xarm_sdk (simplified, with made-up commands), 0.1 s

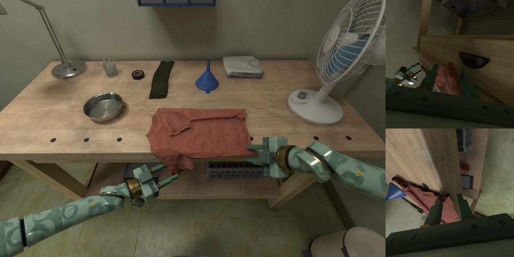R 441 -196 887, 54 42 -73, -80 -1 -60, 33. L 422 81 797, 54 -82 -17, 84 55 0, 48. Base. Head 0 50. Camera 140 0 1379, 64 0 -77, 0 -100 0
right.set_servo_cartesian([441.4, -195.7, 886.8, -140.3, 19.3, -73.9])
right.set_gripper_position(254)
left.set_servo_cartesian([421.9, 81.4, 797.0, -179.4, 80.1, 123.9])
left.set_gripper_position(372)
base.move(0.0, 0.0, 0.0)
head.move(0.0, 50.0)

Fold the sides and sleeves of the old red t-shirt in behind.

right.set_servo_cartesian([445.3, -195.8, 886.5, -140.3, 19.3, -73.9])
left.set_servo_cartesian([422.2, 71.4, 796.5, -179.4, 80.1, 123.9])
left.set_gripper_position(360)
base.move(0.1, 0.0, 0.0)
